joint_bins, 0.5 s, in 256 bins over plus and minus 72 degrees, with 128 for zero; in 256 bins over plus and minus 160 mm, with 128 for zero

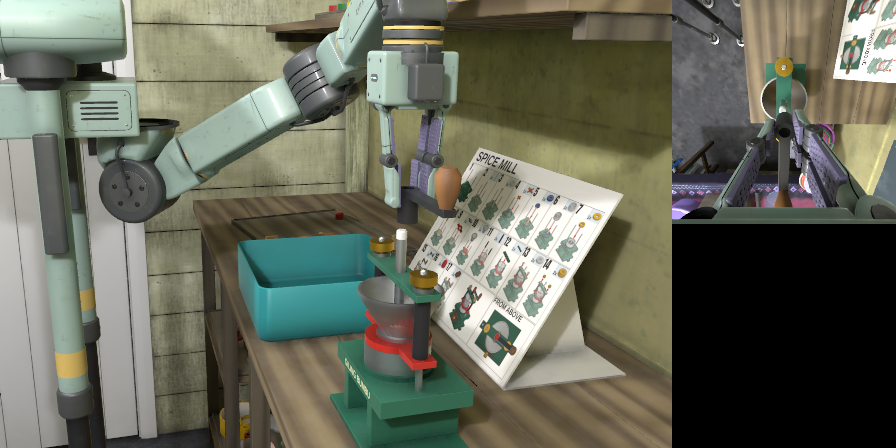R joints 25 119 79 62 -112 -112 -5, 503 -495 295, 0 0 -100, 100 1 0, 21. Torso joints 596. Base. Camera 218 -1175 448, 28 93 -25, 96 -28 1

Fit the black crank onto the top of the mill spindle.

124 127 127 135 126 131 125 27 128 128 128 128
